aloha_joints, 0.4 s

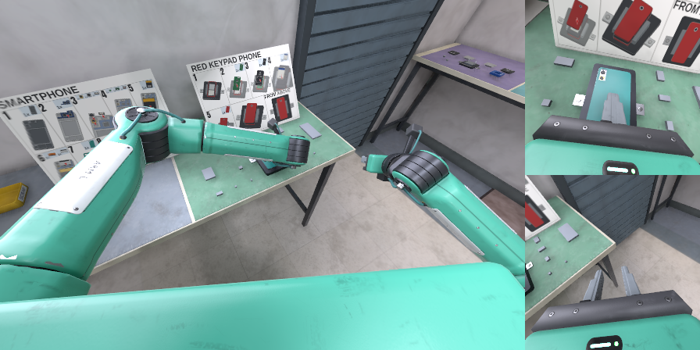R joints 0 57 -3 138 -155 81 49, 512 -388 937, 75 -14 -65, -18 -98 1, 34. L joints 84 -1 -106 86 -142 96 117, 649 -64 877, 71 31 -63, 41 -91 0, 0. Torso joints 602. Base. Camera 130 -8 1386, 61 -4 -79, -7 -100 0
[1.467, -0.012, -1.851, 1.502, -2.471, 1.676, 2.040, 0.00, 0.007, 0.989, -0.060, 2.410, -2.703, 1.411, 0.863, 0.31, 0.602, 0.000, 0.000, 0.000]

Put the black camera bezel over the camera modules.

[1.486, -0.006, -1.830, 1.516, -2.452, 1.689, 2.026, 0.02, 0.004, 0.989, -0.058, 2.412, -2.704, 1.410, 0.864, 0.31, 0.603, 0.000, 0.000, 0.000]
